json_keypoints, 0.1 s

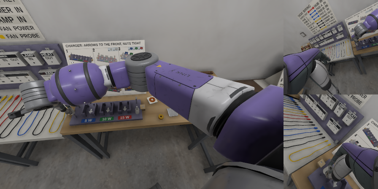R 558 98 86, 0 -2 -100, 100 -6 0, 7, tips 15 31 124, 16 61 125, 7 44 66, -10 42 59. L 240 360 377, 0 0 -100, -100 0 0, 96, tips 15 12 123, 21 -106 124, 4 -106 125, -13 -107 122. Base. Head -32 49. Camera 149 -41 502, 56 -35 -75, -53 -85 0
{"right": {"points": [559.0, 100.6, 205.6, 545.1, 98.9, 85.7, 571.7, 97.4, 85.6], "thumb": [15.3, 30.8, 124.2], "index": [15.7, 60.7, 125.2], "middle": [6.7, 44.2, 65.8], "ring": [-10.0, 42.3, 58.9]}, "left": {"points": [239.8, 360.0, 497.3, 181.9, 360.0, 377.2, 297.9, 360.0, 377.3], "thumb": [15.1, 12.0, 123.1], "index": [21.1, -105.7, 124.2], "middle": [4.0, -106.2, 125.3], "ring": [-12.5, -106.9, 121.5]}, "base": [0.0, 0.0, 0.000], "head": [-0.554, 0.850]}

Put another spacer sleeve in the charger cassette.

{"right": {"points": [559.4, 100.1, 205.6, 548.8, 98.3, 85.7, 568.8, 97.1, 85.6], "thumb": [16.1, 36.2, 123.0], "index": [16.4, 55.7, 123.7], "middle": [6.7, 44.2, 65.9], "ring": [-10.0, 42.2, 58.7]}, "head": [-0.552, 0.848]}
